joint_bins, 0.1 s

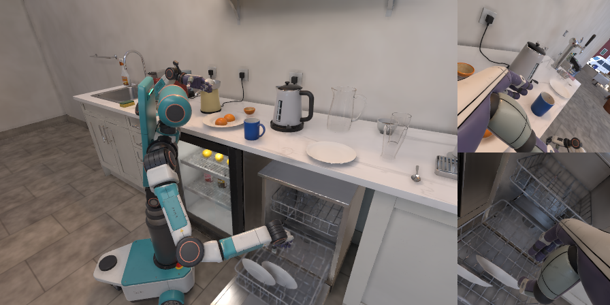R joints 30 46 -16 89 73 -68 -41, 551 -311 348, -7 1 -100, 66 75 -4, 36, tips 15 22 122, 21 73 123, 4 74 123, -13 74 119, -28 75 108. L joints 108 123 -35 133 151 -57 67, 281 251 953, 20 -92 -33, -98 -22 3, 93, tips 15 10 122, 21 -103 119, 4 -105 123, -13 -106 119, -28 -102 98. Torso joints 166. Camera 286 -1034 1232, 9 88 -47, 99 -12 -5

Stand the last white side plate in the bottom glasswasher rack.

126 133 135 139 131 128 138 102 128 128 128 128 128 128 128 128 128 128 128 128 128 128 128 128 128 128 128 128 128 128 255 128 128 128 128 128 128 128 128 128 128 128 128 128 128 128 128
